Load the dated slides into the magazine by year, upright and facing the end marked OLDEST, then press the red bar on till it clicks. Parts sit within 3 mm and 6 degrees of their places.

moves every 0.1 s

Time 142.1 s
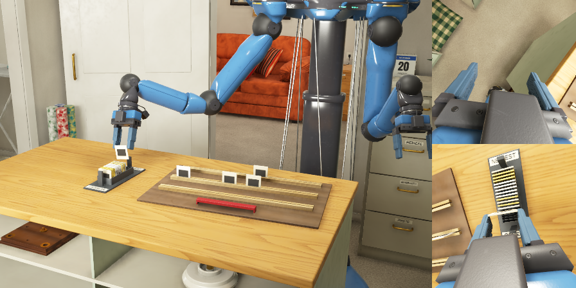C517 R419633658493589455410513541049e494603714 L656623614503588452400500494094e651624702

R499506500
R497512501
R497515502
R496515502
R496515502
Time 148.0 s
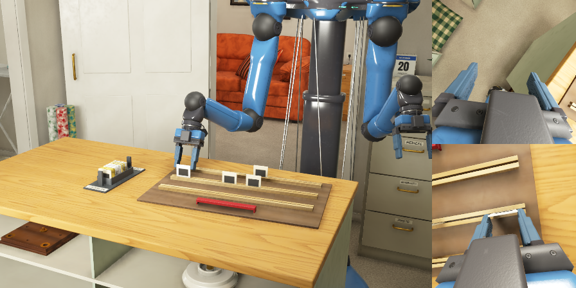C517 R474645646486590459405500532049e534622723 L656623614503588452400500494094e651624702

R499480501
R498469501
R489468503
R473476506500500499500
R460487510499501498500
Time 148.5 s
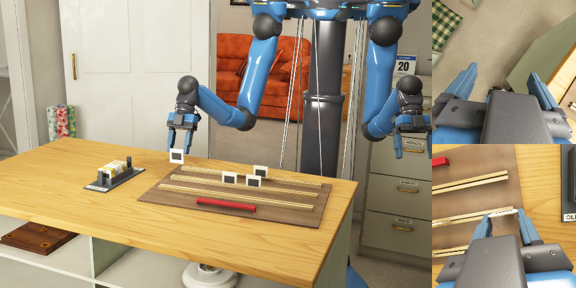C517 R466631648487590458405501532049e527620718 L656623614503588452400500494094e651624702

R454495512499503497500
R451499513498504496500
R450500513498504495500
R450499513498504495500
R450499512498504496500
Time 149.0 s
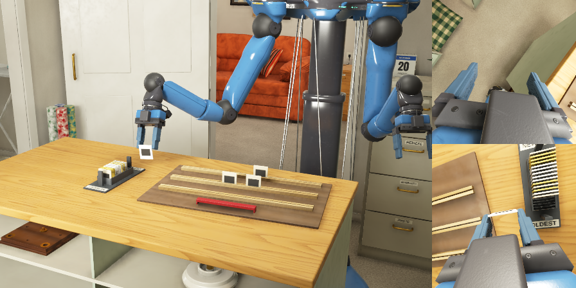C517 R438631655492590456408511538049e509612715 L656623614503588452400500494094e651624702

R453500512499503498500
R457500511499502499500
R467501509
R479504506
R491504503
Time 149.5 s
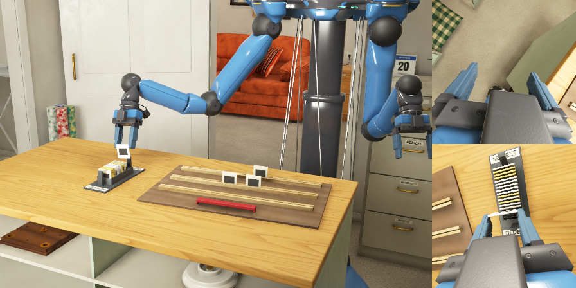C517 R420633659493589455409514540049e495604715 L656623614503588452400500494094e651624702

R497502501
R500500500
hold
hold
hold
R499506501
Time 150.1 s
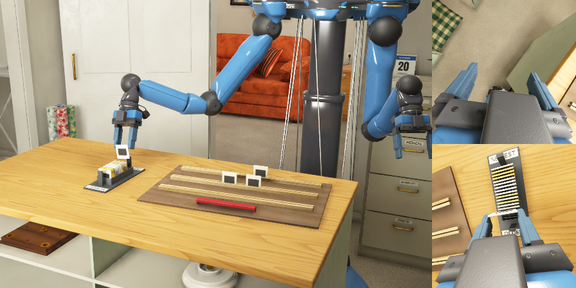C517 R420633659493589455410513540049e495604715 L656623614503588452400500494094e651624702

R498512501501500499500
R496515501
R496515502
R496515503
R497514502500500501500
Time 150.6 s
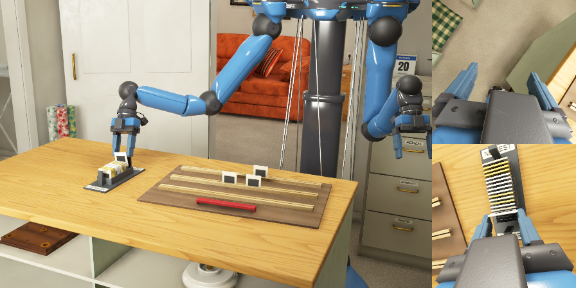C517 R418641660494590456410514541049e494603715 L656623614503588452400500494094e651624702

R500512500502500506500
R503512499504500510500
R503511499504500509500
R502509499503500505500
R501505499
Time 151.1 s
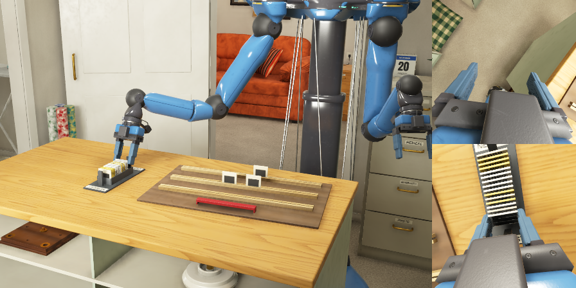C517 R419647660483590461409500541049e500608715 L656623614503588452400500494094e651624702

R500502500
hold
hold
R500500500500500500513
hold
hold
